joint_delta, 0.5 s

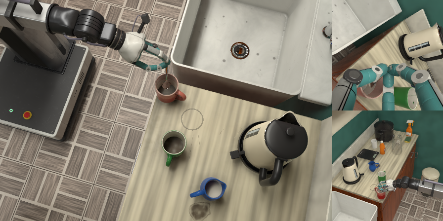R joints -93 77 77 0 -32 64, 12 801 183, -4 85 -53, 88 28 38, 0, tips 0 -8 146, 6 5 146, -5 5 146. Torso joints 684. Camera 378 922 1074, -24 -8 -97, -28 96 -1

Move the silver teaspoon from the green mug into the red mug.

R500499499500503500500t500512493i489491493m511492493 T442
